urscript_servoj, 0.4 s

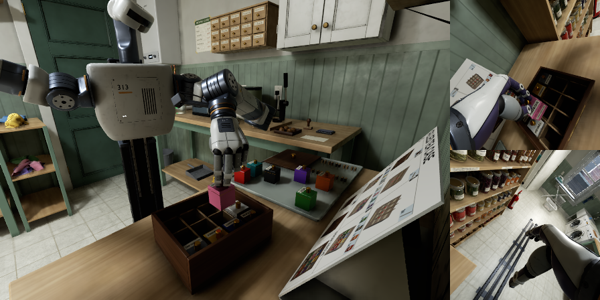R joints 146 65 -117 115 -97 114 -79, 445 -392 355, 0 0 -100, 42 -91 0, 96, tips 15 -12 123, 21 106 124, 4 106 125, -13 107 122, -28 104 102. L joints 68 32 -59 103 51 -83 39, 597 80 161, 0 0 -100, -93 36 -1, 5, tips 15 -36 124, 24 -56 126, 7 -57 125, -10 -41 59, -22 -40 54. Torso joints 661. Base. Camera 970 -127 376, -82 48 -32, 51 86 -1
servoj([2.5467, 1.1273, -2.0472, 2.0113, -1.6862, 1.9923, -1.3703]) # right
rq_move(0) # right
set_thumb([0.015, -0.012, 0.123]) # right
set_index([0.021, 0.106, 0.124]) # right
set_middle([0.004, 0.106, 0.125]) # right
set_ring([-0.013, 0.107, 0.122]) # right
set_little([-0.028, 0.104, 0.102]) # right
servoj([1.1926, 0.5553, -1.0291, 1.7897, 0.8945, -1.4459, 0.6732]) # left
rq_move(240) # left
set_thumb([0.015, -0.036, 0.124]) # left
set_index([0.024, -0.056, 0.126]) # left
set_middle([0.007, -0.057, 0.125]) # left
set_ring([-0.010, -0.041, 0.059]) # left
set_little([-0.022, -0.040, 0.054]) # left
set_torso([0.661])
set_base([0.000, 0.000, 0.0000])

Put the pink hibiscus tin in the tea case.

servoj([1.1545, 0.5738, -1.0183, 1.7953, 0.8958, -1.3966, 0.6686]) # left
rq_move(255) # left
set_thumb([0.016, -0.042, 0.122]) # left
set_index([0.023, -0.052, 0.125]) # left
set_middle([0.006, -0.055, 0.124]) # left
set_ring([-0.010, -0.041, 0.060]) # left
set_little([-0.021, -0.040, 0.054]) # left
set_base([0.000, 0.000, 0.0001])
